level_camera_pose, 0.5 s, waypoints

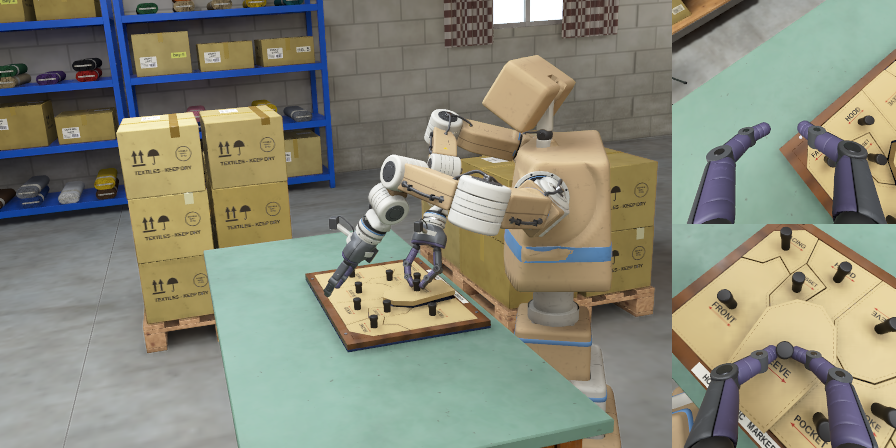R 163 631 1612, -34 82 -46, -80 1 60, 12, tips 0 -14 145, 0 14 146. L -40 543 1390, -52 82 23, 41 0 91, 31, tips 0 24 146, 0 -23 147. Base. Camera 1508, -2 28 96, 100 7 0
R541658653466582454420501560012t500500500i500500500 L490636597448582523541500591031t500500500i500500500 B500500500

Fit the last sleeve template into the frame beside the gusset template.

R541658653466582454420501560000t500507497i500487495 L490636598448582523541500591031t500501500
